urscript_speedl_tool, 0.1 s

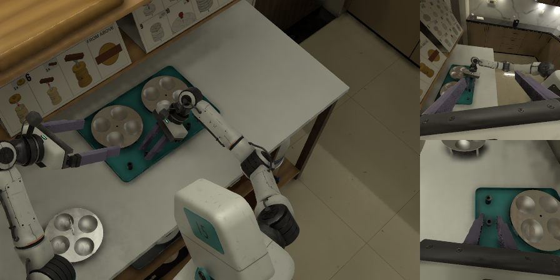R -55 1668 968, -52 79 -33, -54 0 84, 32. L -160 1187 721, 69 50 52, 69 -27 -67, 128. Base. Camera 2466, 8 85 52, 100 -10 0

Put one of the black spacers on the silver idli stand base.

speedl(in_tool([-0.001, 0.001, 0.006, 0.00, 0.00, 0.00]), a=5) # right
rq_move(191) # right
speedl(in_tool([0.000, 0.000, 0.000, 0.00, 0.00, 0.00]), a=5) # left
rq_move(0) # left
set_base([0.000, 0.000, 0.00])
